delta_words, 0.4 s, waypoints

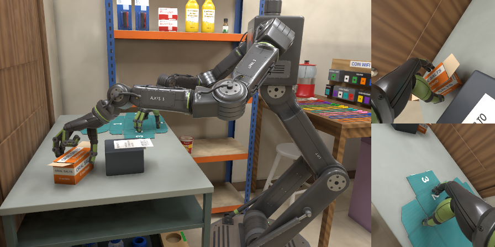R -156 355 1255, -1 100 0, -78 -1 -63, 83, tips 15 -2 125, 23 97 126, 6 95 125, -10 41 63, -21 39 57. L -311 315 799, -18 96 -19, 98 16 -11, 80, tips 15 1 124, 24 -94 126, 6 -94 125, -10 -41 65, -22 -40 58. Base. Camera 372, 0 26 97, 100 -2 0

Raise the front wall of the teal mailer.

R left 10 up 21 away 23 cw 4 tipright 1 open 5t501497500i500501500m500503500r500499502l500500503 L left 1 up 35 near 1 open 8t500504500i500495500m500496500r500501501l500500500 B500500500
